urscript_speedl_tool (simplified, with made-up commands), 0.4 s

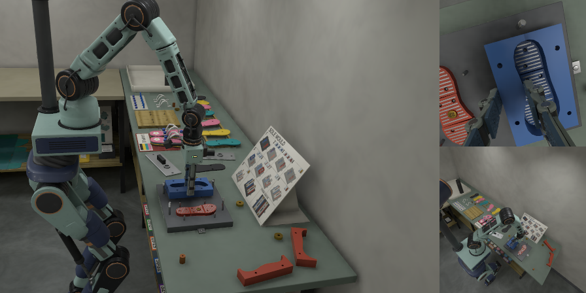R -50 757 1302, -1 100 8, -26 -8 96, 35. Base. Camera 1559, 3 41 91, 100 -8 0

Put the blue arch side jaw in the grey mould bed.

speedl(in_tool([0.000, -0.004, 0.022, 0.00, 0.00, 0.00]), a=5)
rq_move(211)
set_base([0.000, 0.000, 0.000])
